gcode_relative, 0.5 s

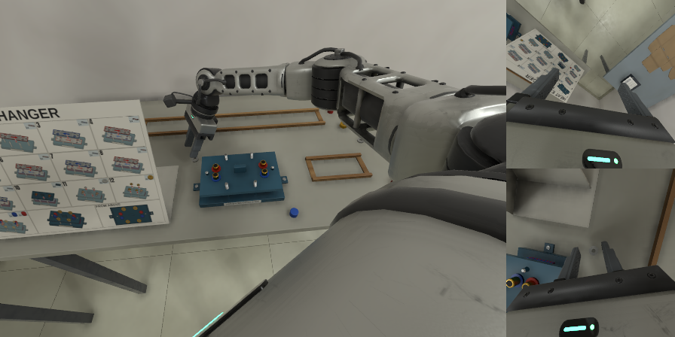R 558 -149 874, 6 46 -88, 99 -14 0, 40. L 411 368 1352, 0 0 -100, 0 100 0, 110. Base. Head -36 52. Camera 101 -44 1329, 50 -36 -79, -59 -81 0

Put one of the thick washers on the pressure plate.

T1 G91 G1 X0.0 Y0.5 Z-3.9
